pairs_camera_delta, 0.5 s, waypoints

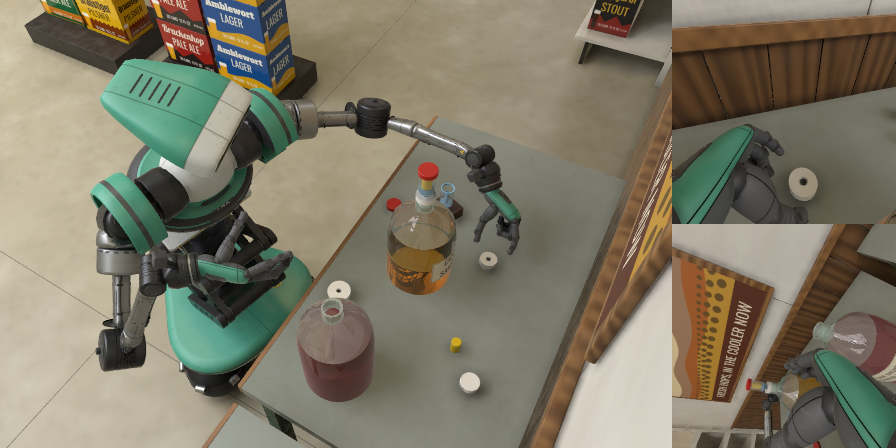R -137 25 1102, 66 -70 28, 75 65 -13, 96, tips 15 -12 123, 21 106 124, 4 106 125, -13 107 122, -28 104 102. L 399 49 1439, -22 91 36, -86 -35 36, 47, tips 15 -4 125, 15 -89 125, 6 -43 74, -10 -40 66, -21 -39 59. Base. Camera 1252, -5 -61 -79

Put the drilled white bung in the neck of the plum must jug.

R: position x=+0 y=+0 z=+0 rotation rx=+0.0 ry=+0.0 rz=-0.1 | L: position x=+1 y=+2 z=+1 rotation rx=+2.4 ry=+2.2 rz=+2.1 grip=+1 index index_x=+0 index_y=+0 index_z=+0 middle middle_x=-1 middle_y=+0 middle_z=+0 ring ring_x=-1 ring_y=+0 ring_z=+0 little little_x=+0 little_y=+0 little_z=+0 | base forward=+0 left=+0 turn_left=+0.0
